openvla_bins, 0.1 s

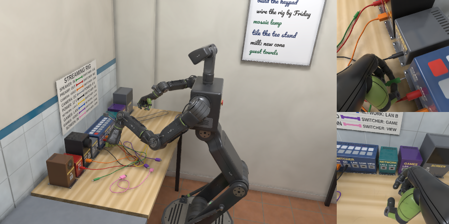R -180 -12 2092, -26 96 -2, -86 -22 45, 11, tips 17 28 106, 17 65 108, 7 43 74, -10 40 66, -21 39 59. L -386 211 1880, -38 60 71, 19 -69 69, 0, tips 18 -34 107, 19 -54 108, 7 -45 63, -10 -43 56, -22 -41 51. Base. Camera 1826, 4 -91 -42

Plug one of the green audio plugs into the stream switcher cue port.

128 128 128 128 128 128 29 128 128 128 128 128 128 128 128 128 128 128 128 128 128 128 125 128 129 128 128 128 0 128 128 128 128 128 128 128 128 128 128 128 128 128 128 128 128 128 128
